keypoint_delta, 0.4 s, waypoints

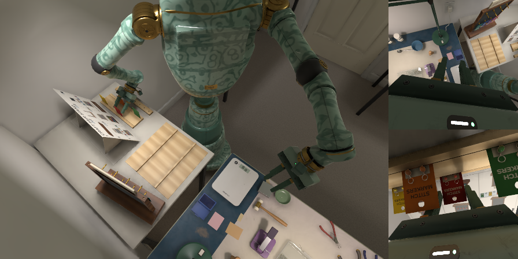R -447 1096 779, -51 59 -63, 78 0 -63, 55. L 232 673 204, -55 81 -20, -35 0 94, 30. Base. Camera 1156, 0 87 50, 100 0 0

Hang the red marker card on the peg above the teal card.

R500499499503501498496501503 B500500500
